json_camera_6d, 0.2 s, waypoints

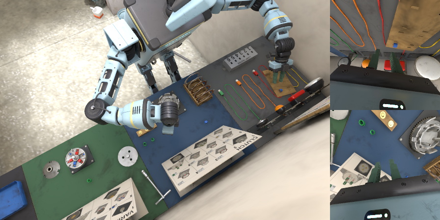R 18 88 922, 0 37 93, 11 -92 37, 26. L 666 -174 1103, 17 81 56, 97 -25 6, 30. Base. Camera 1053, -1 -37 -93
{"right": {"position": [0.018, 0.088, 0.922], "rotation": [-0.994, -0.096, 0.043, 0.106, -0.923, 0.369], "gripper": 0.026}, "left": {"position": [0.666, -0.174, 1.103], "rotation": [-0.186, -0.533, 0.825, 0.967, -0.248, 0.058], "gripper": 0.030}, "base": [0.000, 0.000, 0.000]}

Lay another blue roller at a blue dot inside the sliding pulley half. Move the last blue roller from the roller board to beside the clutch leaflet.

{"right": {"position": [0.117, 0.058, 0.934], "rotation": [-0.979, 0.194, -0.067, -0.205, -0.907, 0.367], "gripper": 0.029}, "left": {"position": [0.706, -0.165, 1.125], "rotation": [-0.217, -0.515, 0.829, 0.961, -0.264, 0.087], "gripper": 0.030}, "base": [0.000, 0.000, 0.000]}
